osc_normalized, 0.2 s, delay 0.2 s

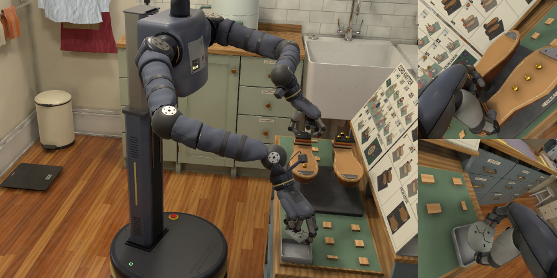R 662 -475 84, 0 0 -100, 89 -46 0, 54, tips 14 11 124, 23 80 126, 6 80 125, -10 43 56, -22 42 51. L 569 -84 192, 0 0 -100, -100 -6 0, 31, tips 16 -14 111, 16 -77 109, 6 -44 74, -10 -40 66, -22 -39 59. Base. Camera 877 -1618 923, -36 82 -44, 91 41 3

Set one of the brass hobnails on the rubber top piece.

[0.000, 0.000, 0.000, 0.000, 0.000, 0.000, 0.17, 0.000, 0.000, 0.000, 0.000, 0.000, 0.000, 0.000, 0.000, 0.000, 0.000, 0.000, 0.000, 0.000, 0.000, 0.000, 0.032, -0.083, -0.055, -0.006, 0.003, -0.198, 0.64, 0.000, 0.014, -0.004, 0.006, 0.006, 0.000, 0.000, 0.000, 0.000, 0.000, 0.000, 0.000, 0.000, 0.000, 0.000, 0.000, 0.000, 0.000]
